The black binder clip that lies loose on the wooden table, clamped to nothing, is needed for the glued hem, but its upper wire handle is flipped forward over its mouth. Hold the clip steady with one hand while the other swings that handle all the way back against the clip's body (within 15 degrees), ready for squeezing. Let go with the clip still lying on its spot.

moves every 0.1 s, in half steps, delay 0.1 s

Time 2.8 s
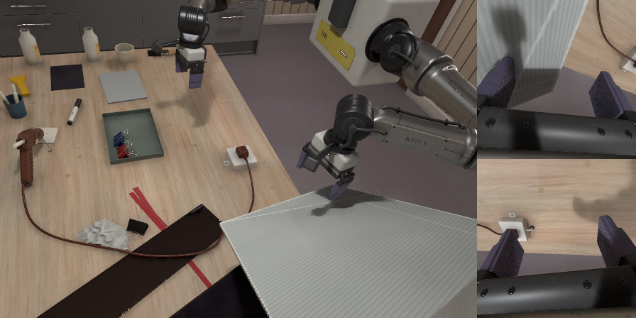C545 R483662493497599490452508588094e496629578 L568650387488599494444498583094e653603373

hold
R500496500 L500496500
R500482500e500482500 L500482500e500482500
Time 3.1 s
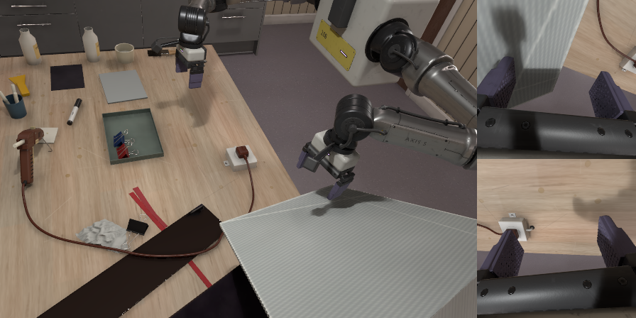C545 R483662493497599490452508588094e496629578 L568650387488599494444498583094e653603373

R500466500e500464500 L500466500e500464500
R498452499e500452500 L498452499e500454500
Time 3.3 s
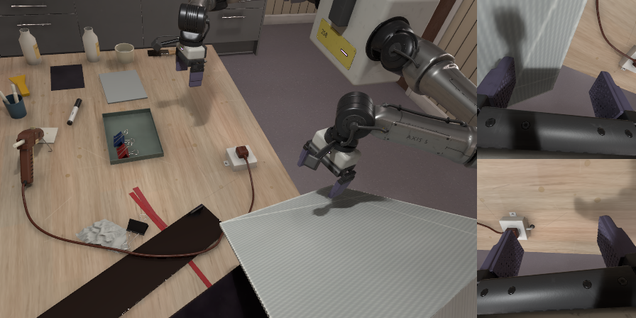C545 R484659493497599490452508588094e496628578 L568647387488599495444498583094e653602373

R500446500e498452499 L500446500e500456500
R500450500e498456499 L500450500e500460500
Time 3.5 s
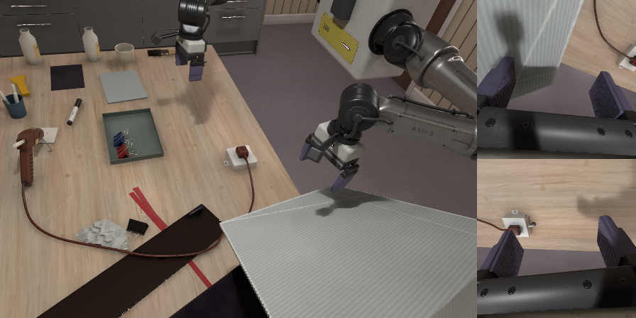C545 R483654493497599490452508588094e496623578 L568642387488599494444498583094e653597373

R500462500e500462500 L500462500e500464500
R500462500e500462500 L500462500e500462500
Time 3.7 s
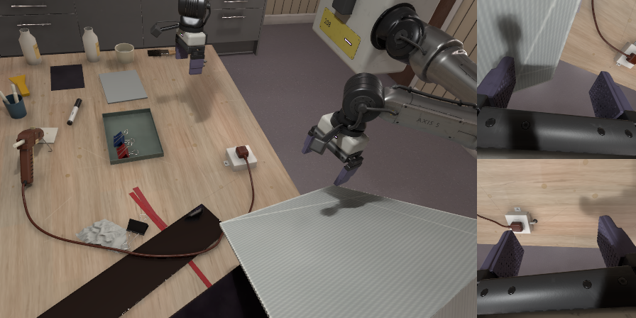C545 R483649493497599489452508588094e496618578 L568637387488599494444498583094e653593373

R500464500e500464500 L500464500e500462500
R501464498e500464500 L500466500e500464500
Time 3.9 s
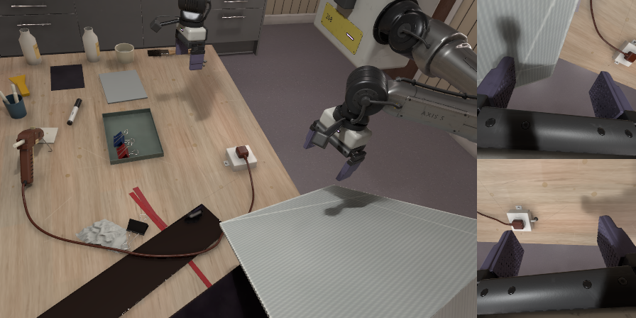C545 R483645493497599490452508588094e496614578 L568633387488599494444498583094e653589373

R502470501e502466501 L500470500e500464500
R500478500e502472501 L500478500e500466500
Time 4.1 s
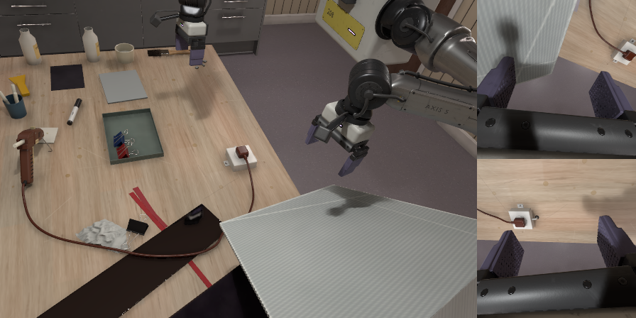C545 R483641493497599490452508588094e496610578 L568629387488599494444498583094e653585373

hold
hold
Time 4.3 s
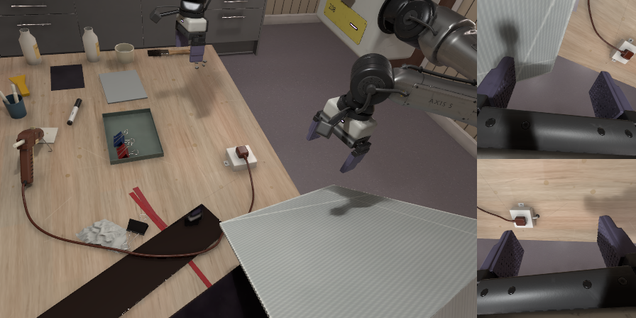C545 R483639493497599490452508588094e496607578 L568627387488599494444498583094e653581373

hold
hold
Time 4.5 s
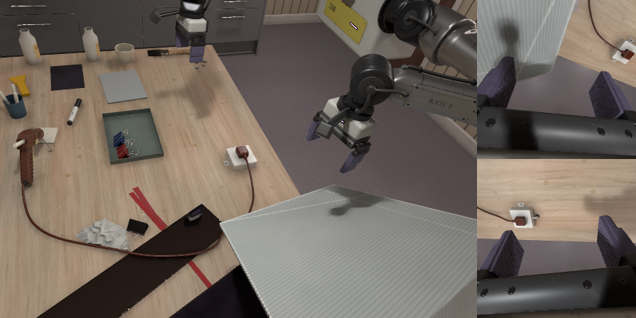C545 R483640493497599490452508588094e496607578 L568628387488599495444498583094e653581373

R500498500
B503500501
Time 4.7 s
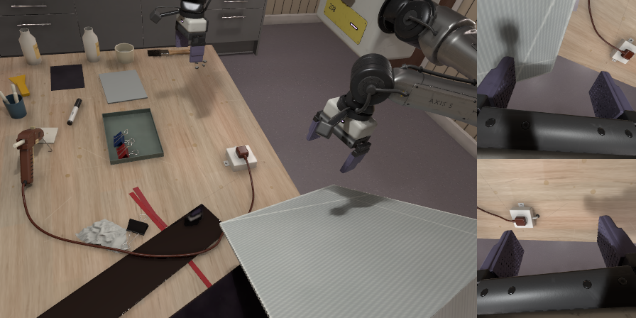C545 R483640493497599490452508588094e496607578 L568627387488599494444498583094e653581373

B512500505
B525500510
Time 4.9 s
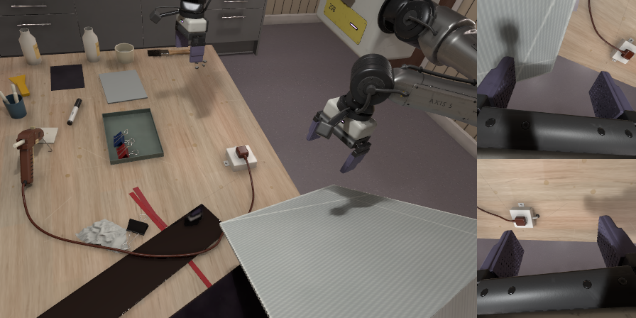C545 R483640493497599490452508587094e496607578 L568628387488599495443498582094e653581373

B539500516
B551499520
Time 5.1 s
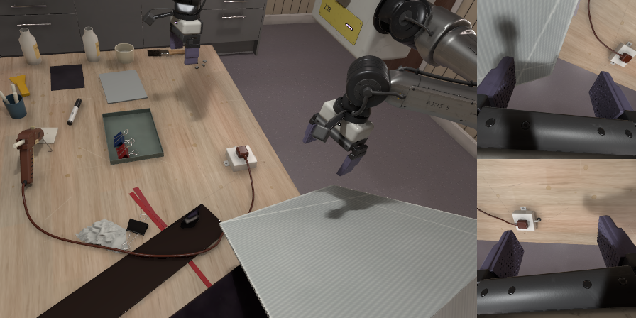C545 R478640489497599490451508587094e491607575 L564628384488599494442498581094e651581372

B559498523
B563498525
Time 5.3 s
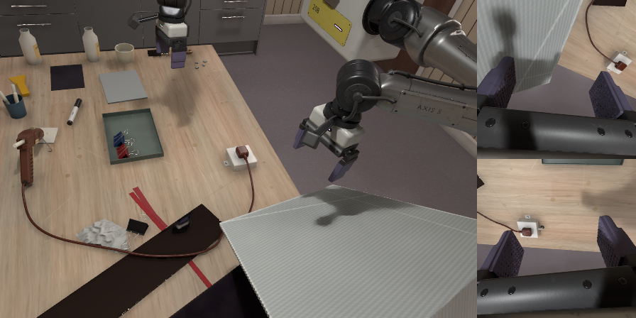C545 R468640481497599489448508585094e480606568 L558628379488599494440498580094e646581370

B563497526
B559495524
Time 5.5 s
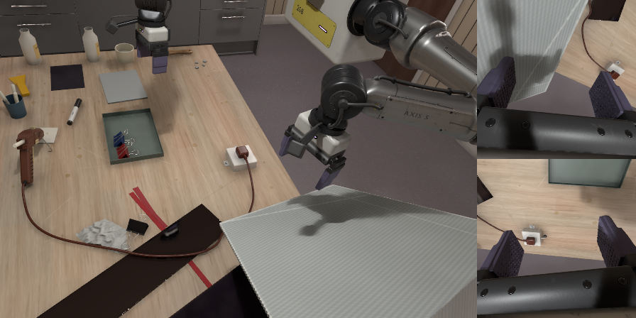C545 R457639471498599489445508583094e466606559 L550627372488599493437498577094e638581367

B552495521
B542496517
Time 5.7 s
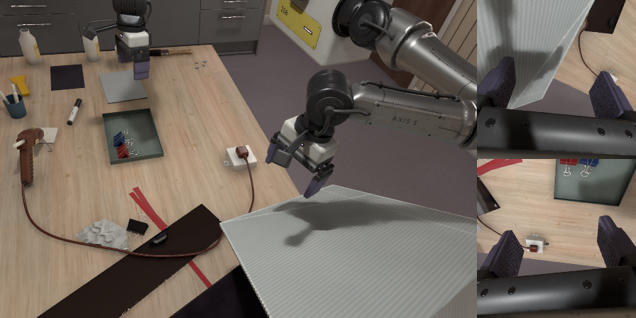C545 R446639462498599489442508581094e452606550 L543627367489599493434498575094e632581364

B530496513
B516497507
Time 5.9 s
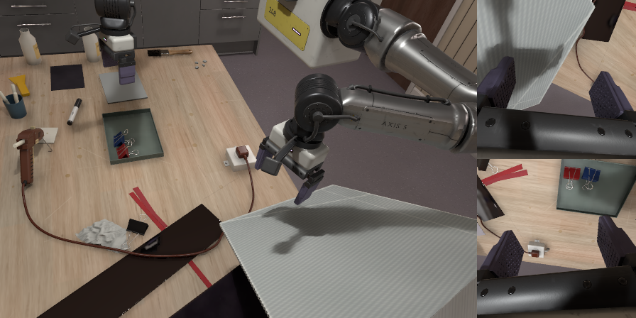C545 R439639456498599489440508580094e442606543 L539627363489599493432498573094e626581362

hold
hold
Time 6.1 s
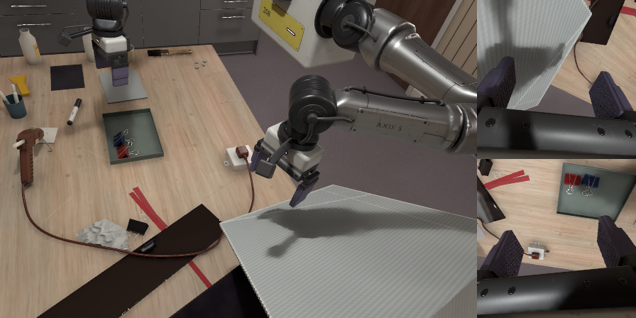C545 R437639454498599489439508579094e437606540 L537627362489599493432498573094e624581362

hold
hold
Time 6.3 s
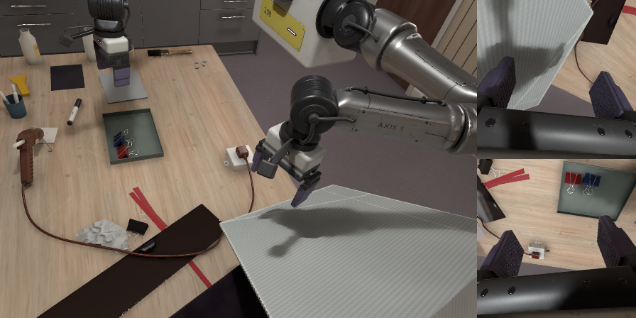C545 R438640454499599489439508579094e437606540 L538627362489599493432498573094e624581362

hold
hold
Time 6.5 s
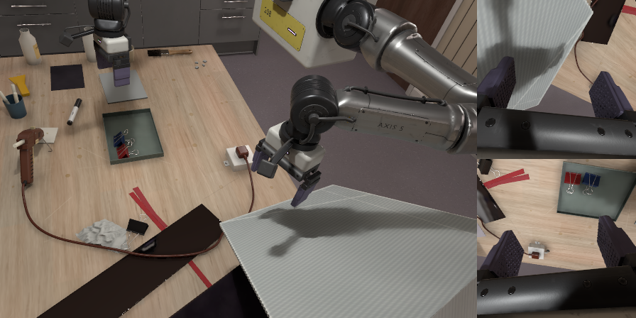C545 R438639454498599489439508579094e438606540 L538627362489599493432498573094e624581362

R512510474495494504500 L469496505501504506500
R524522448488486509500 L437494508500508513500
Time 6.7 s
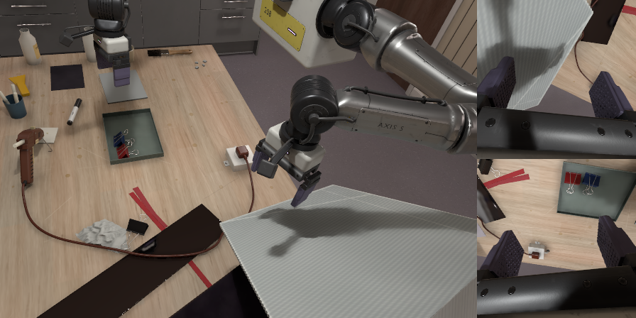C545 R438640454498599489439508579094e438606540 L537627362489599493432498573094e624581362

R532534427483480512500 L410492513501512518500
R535540419479478514500 L399490515503514520500
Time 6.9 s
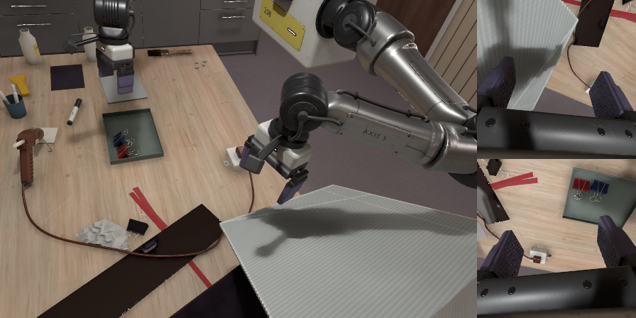C545 R441642447495599484434509575094e438608537 L529627363483598494435494575094e619593360

R539546414479478514500 L391488516502514521500
R539548414479478514500 L389488515502514521500
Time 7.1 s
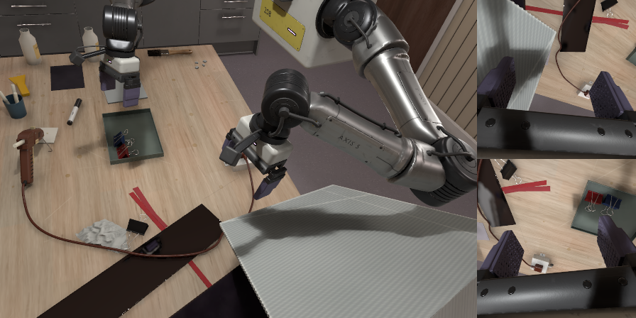C545 R445647438492597476428511568094e440611532 L518625365476597496439488579094e609606359

R538552416479476514500 L391490516502514521500
R535556419478476516500 L394490516502514521500
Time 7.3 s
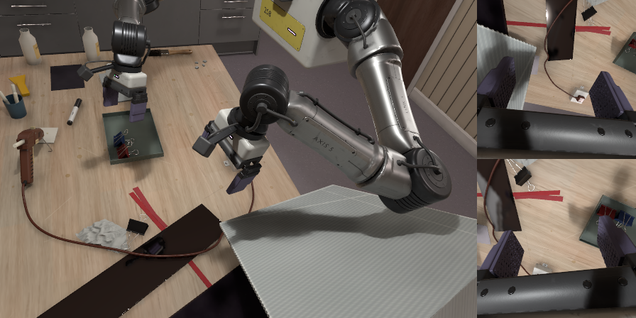C545 R449652429489594468422512561094e442614526 L506624366468595498445483582094e597614359

R533560422478478516500 L394490516502514524500
R533564425478478516500 L394490516502514524500
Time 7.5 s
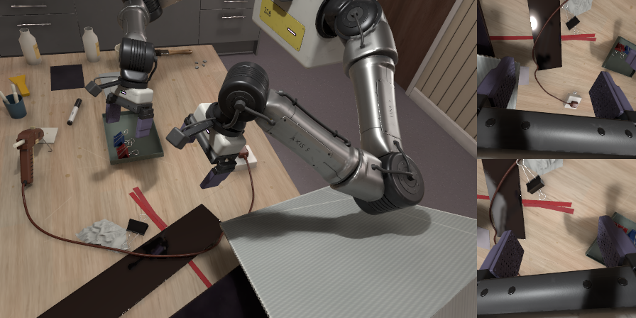C545 R453658421487591460416511553094e445618521 L495623368461592500450479584094e587618359

R531570428479476514500 L394492516500514523500
R529574434479476514500 L394492516500514523500
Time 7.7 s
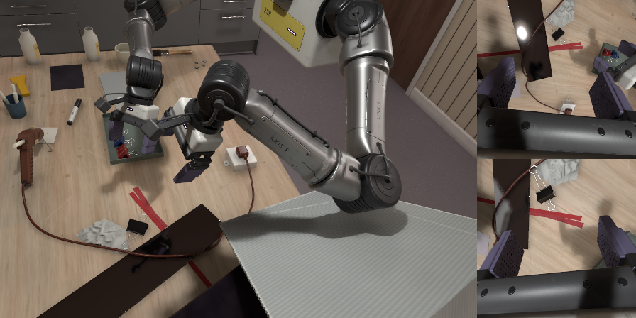C545 R456665413486587453412510546094e449622517 L484622370454589503457474586094e578621361

R523580442478478516500 L394494516503514522500
R520586450478478516500 L394496516503514522500
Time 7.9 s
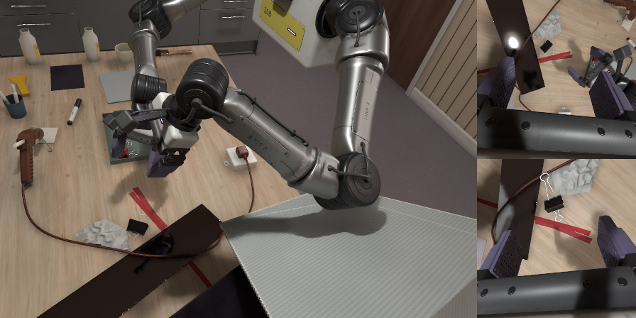C545 R459673406486583445408509537094e453627513 L473621371447585506464471588094e569623363

R515592456479476514500 L394500516502514524500
R512592464479476514500 L396502515500514523500
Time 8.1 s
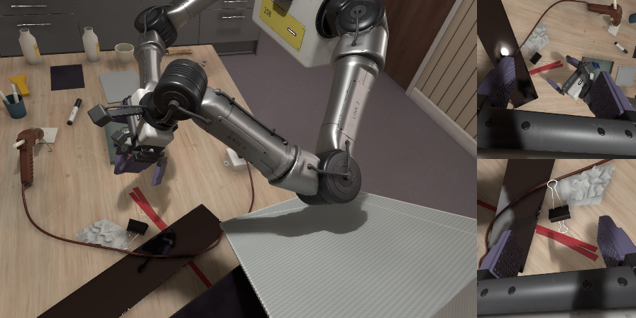C545 R461682401486577438404506529094e457632510 L461620373441580510471467590094e561624365

R507582478482480514500e534532488 L413508513501512518500
R501564488487486510500 L436514509501508516500
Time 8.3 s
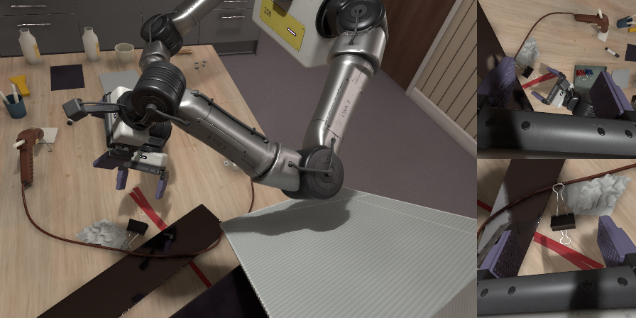C545 R462692398488572432402503520094e462636508 L451621375436576514478465591094e553625368

R499536494491492506500 L465512504500504510500
hold
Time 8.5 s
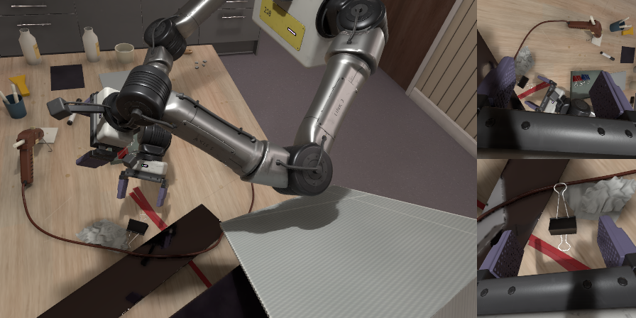C545 R462697396489569428401500516094e465639507 L445622376433573516483464592094e549626371

hold
hold
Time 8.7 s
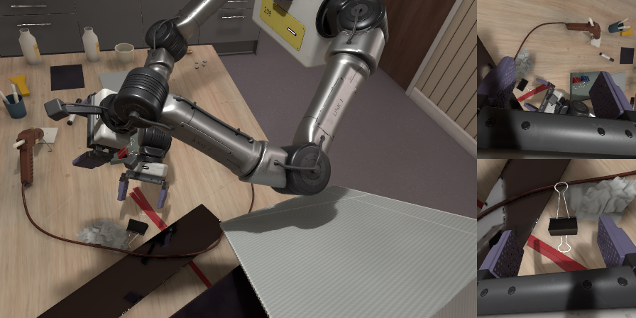C545 R462698396489568427401500515094e465640507 L444622376433572516483464592094e548626371

hold
hold
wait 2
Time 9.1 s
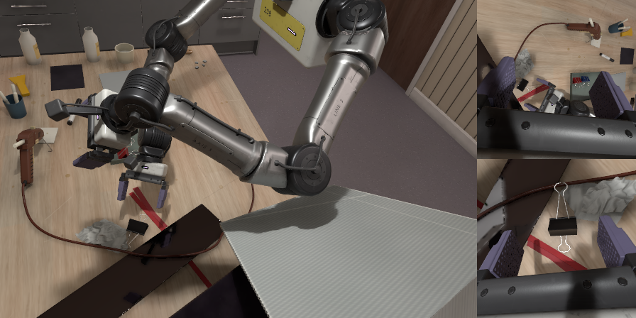C545 R462698396489568427401500515094e465640507 L444622376433572516483464592094e548626371

hold
L500502500502500501500
L498502499500498503500e498510506
L495502496499496504500
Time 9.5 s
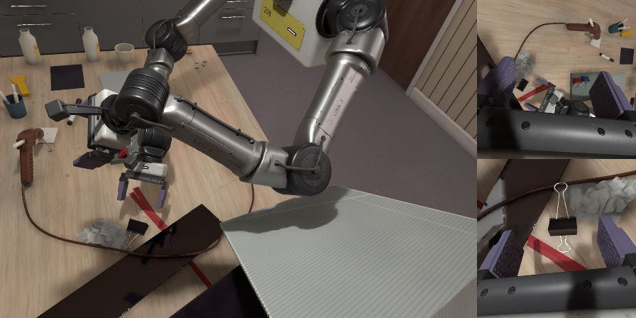C545 R462698396489568427401500515094e465640507 L444622376432572516483463591094e548627371

L489502494500494507500
L483504490499490512500
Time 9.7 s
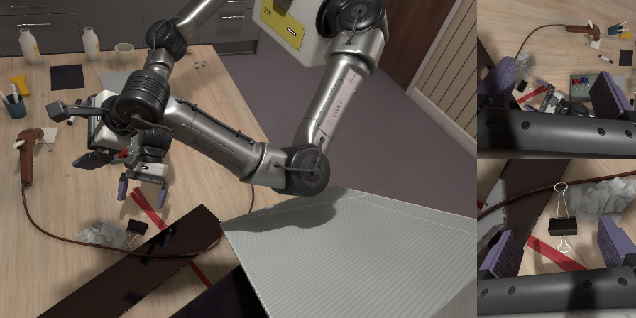C545 R462698397489568428401500515094e465640507 L444623376431571515482463591094e548628372

L480506487498486516500e499524514
L476506485497484520500e498530519
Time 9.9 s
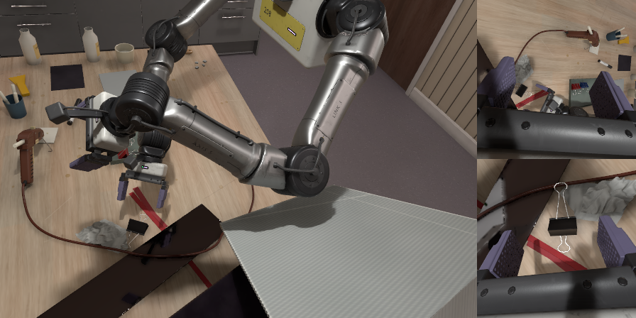C545 R462698396489568427401500515094e465640507 L442623374428568513481463591094e548629373

L476506482498482523500e502532521
L475504476498480526500e503534522
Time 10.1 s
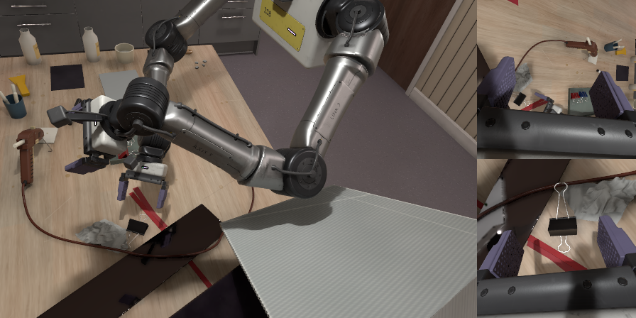C545 R462698397489568428401500515094e465640507 L440624373423563508478462590094e548632375

L476506475496478529500e505538526
L480504473493476532500e507544530
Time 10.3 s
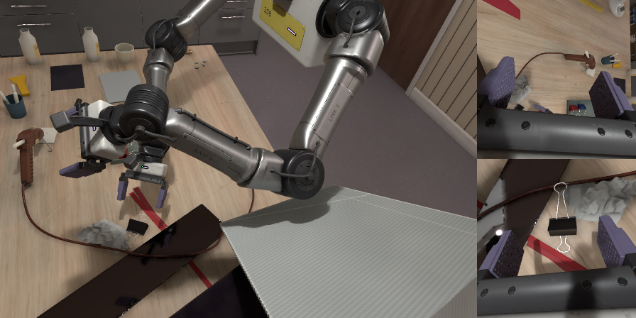C545 R462698396489568427401500515094e465640507 L437624371417556502476461589094e548635377

L485502469494474535500e509546534
L491504468491474538500e511550538
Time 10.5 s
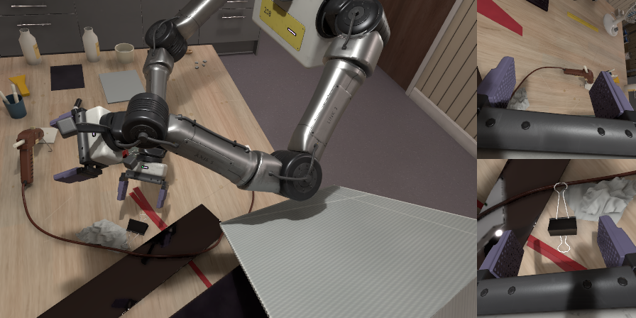C545 R462698397489568428401500515094e465640507 L435624368411546494473460587094e549640380

L499504467489476539500e513552542
L508506469486476539500e517554548
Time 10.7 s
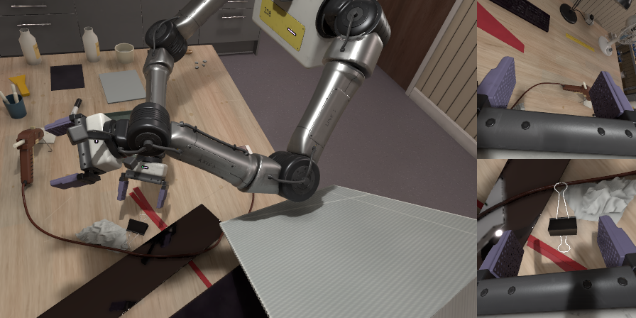C545 R462698396489568428401500515094e465640507 L434625364407533484471458586094e550645384

L517506470485476541500e519554552
L526506475482476541500e523554557
